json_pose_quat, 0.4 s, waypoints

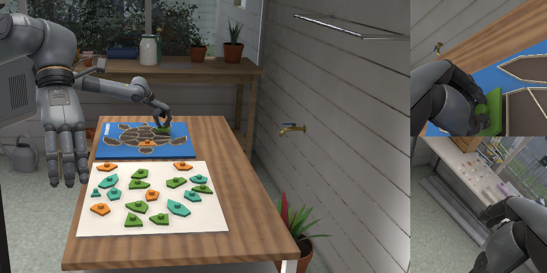R 739 -430 1230, 0 0 -100, 69 -72 0, 96, tips 17 -13 122, 29 106 123, 6 107 125, -18 107 121. L 288 759 867, 2 1 -100, -66 -75 -2, 12, tips 17 -33 123, 25 -63 124, 6 -60 124, -14 -43 56. Base. Camera 1223 -1010 1560, -35 87 -35, 92 39 4
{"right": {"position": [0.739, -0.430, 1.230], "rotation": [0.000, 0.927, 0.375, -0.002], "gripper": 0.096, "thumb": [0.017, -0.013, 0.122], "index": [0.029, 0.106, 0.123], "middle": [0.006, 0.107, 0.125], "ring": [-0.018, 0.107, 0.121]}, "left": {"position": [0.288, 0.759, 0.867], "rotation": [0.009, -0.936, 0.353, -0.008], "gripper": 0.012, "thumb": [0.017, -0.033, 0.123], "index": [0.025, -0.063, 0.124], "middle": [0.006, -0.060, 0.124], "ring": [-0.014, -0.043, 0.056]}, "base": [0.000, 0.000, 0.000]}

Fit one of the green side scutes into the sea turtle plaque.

{"right": {"position": [0.739, -0.431, 1.230], "index": [0.029, 0.106, 0.124]}, "left": {"position": [0.285, 0.762, 0.857], "rotation": [0.013, -0.936, 0.352, -0.004], "gripper": 0.000, "thumb": [0.019, -0.044, 0.120], "index": [0.024, -0.054, 0.121], "middle": [0.006, -0.057, 0.123], "ring": [-0.013, -0.042, 0.057]}}
